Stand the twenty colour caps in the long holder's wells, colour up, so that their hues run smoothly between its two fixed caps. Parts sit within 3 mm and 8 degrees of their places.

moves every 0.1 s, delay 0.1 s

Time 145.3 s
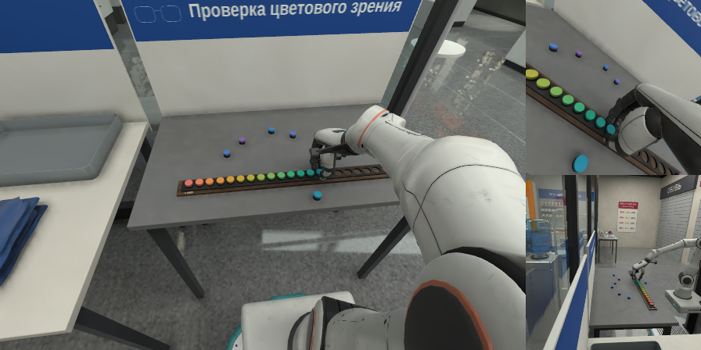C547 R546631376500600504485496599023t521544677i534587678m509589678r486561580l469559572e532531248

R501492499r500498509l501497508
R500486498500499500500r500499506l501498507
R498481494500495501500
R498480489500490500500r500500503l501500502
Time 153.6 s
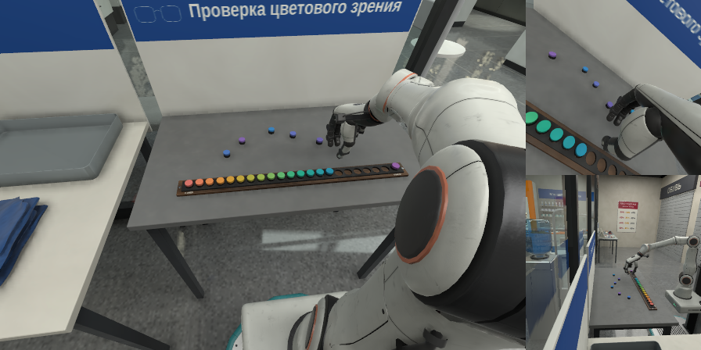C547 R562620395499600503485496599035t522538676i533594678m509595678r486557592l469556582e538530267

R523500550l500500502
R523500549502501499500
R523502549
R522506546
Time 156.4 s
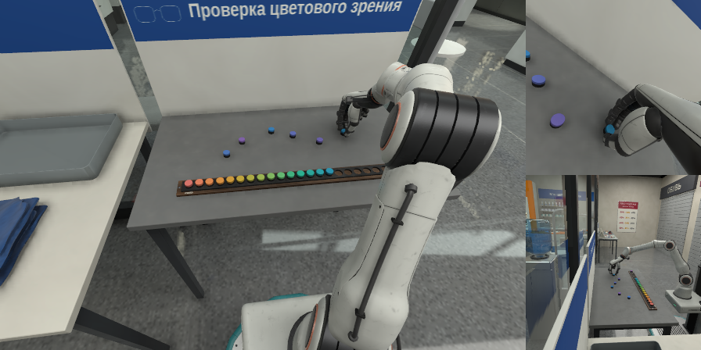C547 R580633434499600504488496599017t521545677i534584678m509584678r486557593l469556584e553544306

Rt501509498i500499499m500495499r500500498l501500498
Ri500500499r500500496l501501496
Ri499498500r500500496
Ri499497499r500500496l501501496
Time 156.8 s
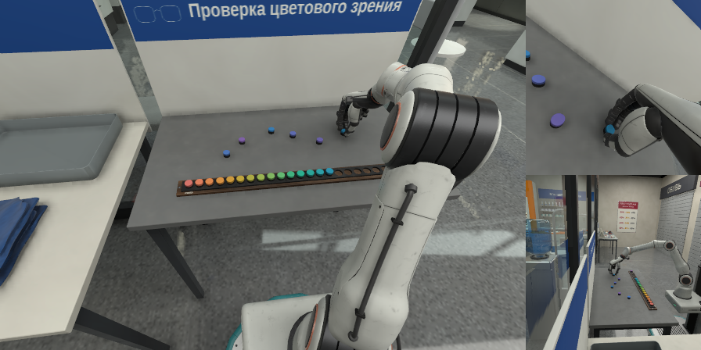C547 R580633434499600504488496599016t521546676i534583678m509583678r486557591l470556582e553544306

R499498499r500500496l501501497
R499491499t500507498r500501496l500501497
R499482497r500501496l500501497
R495474485t501508498m500495498r500501496l500501497
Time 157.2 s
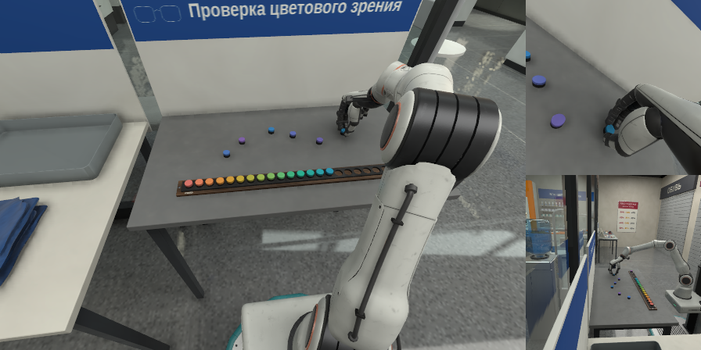C547 R580632434499600504488496599016t521546676i533583678m509583678r486557586l470558577e553543306

R491472471r499501496l500501497
R487477459r499501497l500501497
R485487453t500509498i499496499r499501497
R483494449499500500500t500510498m499494498r500502498
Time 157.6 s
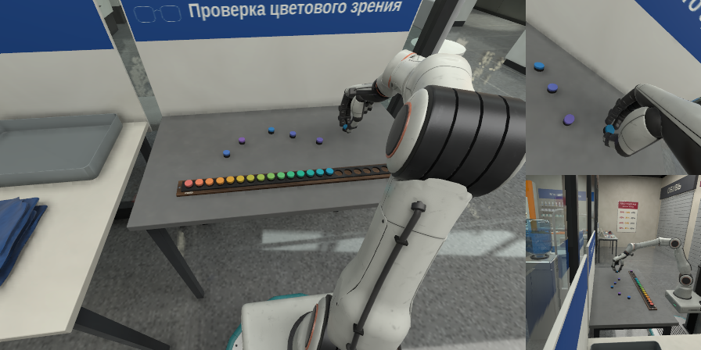C547 R577622424499600505488495599016t522546676i533583678m509583678r486558581l469559574e549537294

R483497448l500500499
R483499448r500502499
R483500449
R483502449
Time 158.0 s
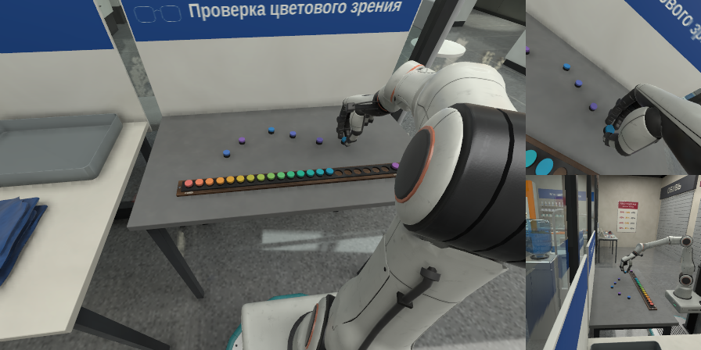C547 R570620402500600506489494599015t522547677i533583678m509583678r486560580l469559572e540531274

R485504452
R487509461
R490514472
R495515485
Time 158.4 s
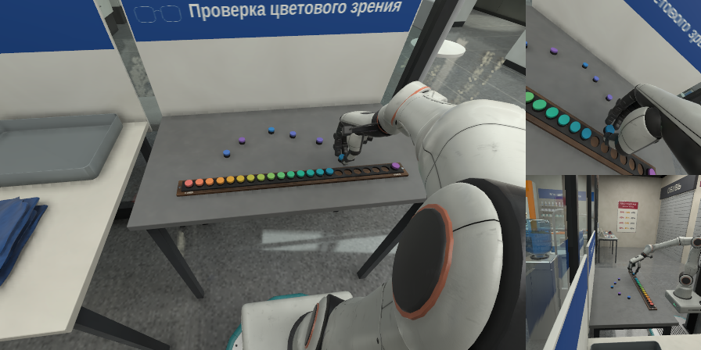C547 R563622382500600506489494599015t522547677i533583678m509583678r486561579l469559572e533531256

R499512495
R500507500
hold
hold
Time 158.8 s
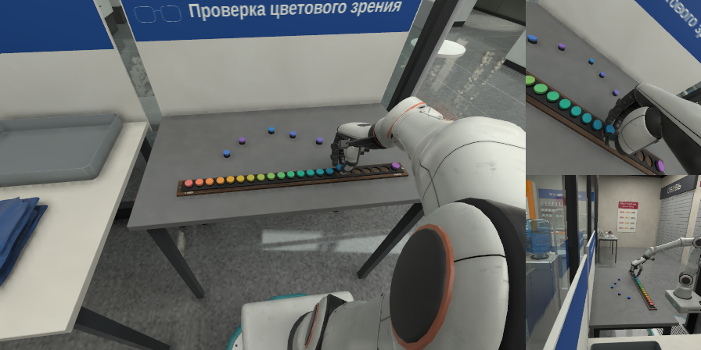C547 R562627378500600505488495599015t522547677i533583678m509583678r486561579l469559572e532531254

hold
R500504499
R500508499
R501508499
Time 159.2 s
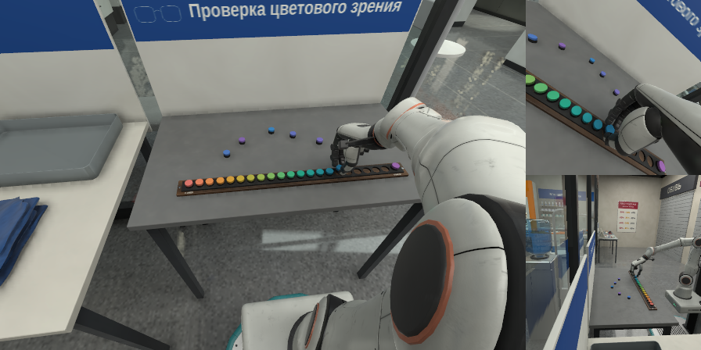C547 R562628378499600504488496599015t522547677i533583678m509583678r486561579l469559572e532531254

R501506500
hold
hold
R500500499
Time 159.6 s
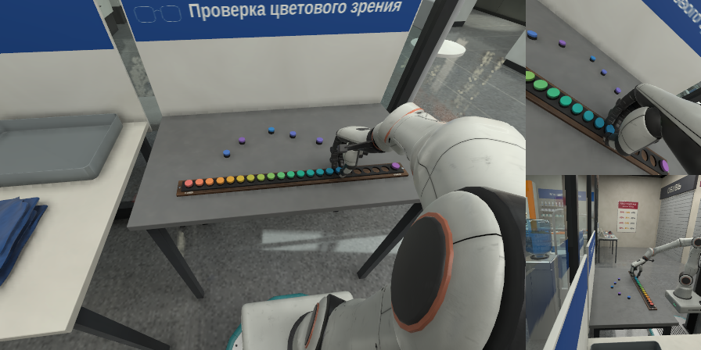C547 R562630379499600504488496599015t522547677i533583678m509583678r486561579l469559572e533531256

hold
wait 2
R500500500
hold
hold
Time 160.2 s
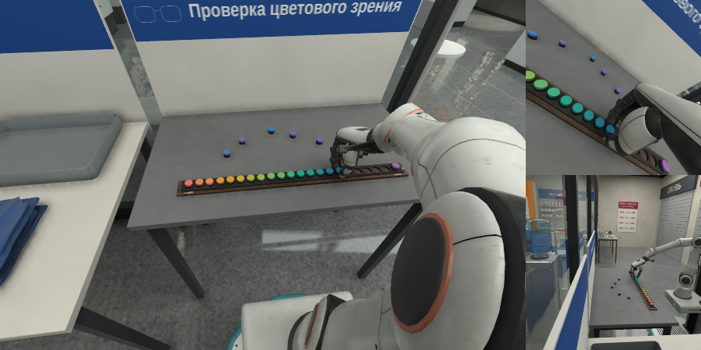C547 R562631378499600504488496599015t522547677i533583678m509583678r486561579l469559572e533531255

R500500500500501500500t499507498i500497499m500496498
Rt500502499i500499499m500498499
R500500500500501500500t500499500i500501500m500501500
R500500500500501500500t500499500i500502500
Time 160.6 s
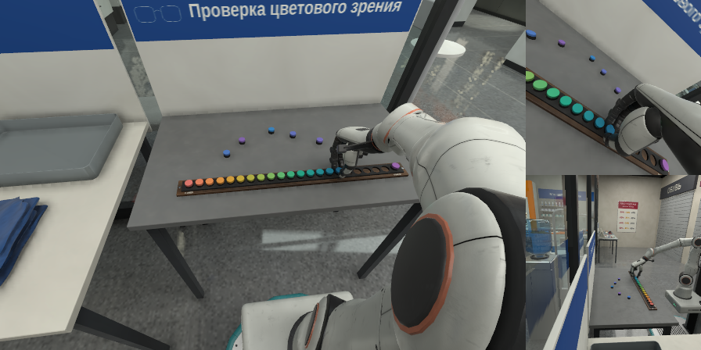C547 R562631379500600504489496599016t521545677i533583678m509583678r486561579l469559572e533531255

R500500500500502500500t500499500i500502500m500502500
Rt500498500i500503500m500503500
R500499500501501500500t500494500i500506500m500508500r500499502l500499502
R501498500501501500500t500493500i500508500m500509500r500496505
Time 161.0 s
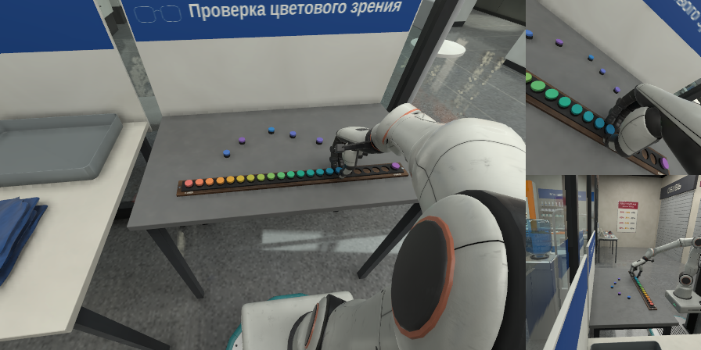C547 R562631379500600504491496600022t521543677i533586678m509586678r486561579l469559572e532531255

R501492499500501500500t500496500r500497508l501497507
R499484501r500499506l501499504
R489478511t500501500r500500504l501498507
R479478523500499500500r500500503l501499506
